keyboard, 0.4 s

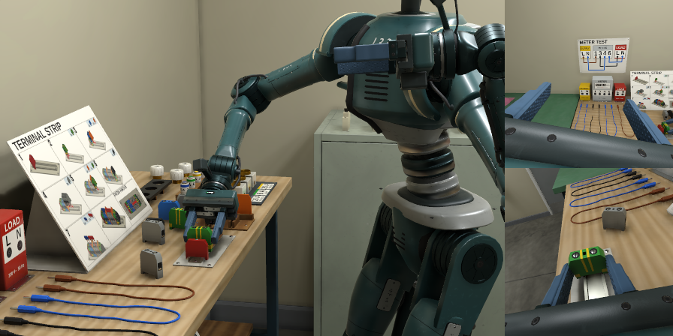R -116 558 1663, -18 46 -87, -98 1 21, 49. L 128 144 1195, -99 7 13, 14 26 96, 110. Base. Camera 602, 0 24 97, 100 2 0

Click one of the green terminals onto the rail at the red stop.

R> a3 f7 s4 x10
